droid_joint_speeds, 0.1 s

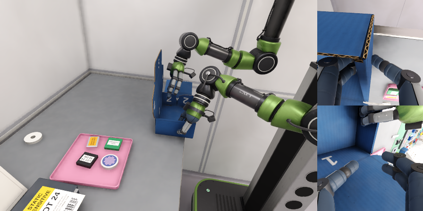R joints -9 -6 113 11 -90 -88, 455 -32 143, 9 80 -60, -30 59 75, 38, tips 0 -28 145, 12 27 147, -12 27 148. L joints -41 -12 105 -41 -100 -47, 399 72 37, 38 -9 -92, 4 100 -8, 4, tips 0 8 143, 12 -13 146, -12 -12 146. Torso joints 752. Base. Camera 413 665 512, 11 -84 -53, -98 -17 6

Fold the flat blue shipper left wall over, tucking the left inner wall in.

[0.67, 0.12, 0.03, 0.25, -0.36, -0.36, 0.67, 0.000, 0.000, 0.000, 0.000, 0.000, 0.000, 0.000, 0.000, 0.000, 0.30, -0.18, 0.14, -0.01, 0.23, -0.21, 1.00, 0.000, 0.000, 0.000, 0.000, 0.000, 0.000, 0.000, 0.000, 0.000, 0.000, 0.000, 0.000, 0.00]
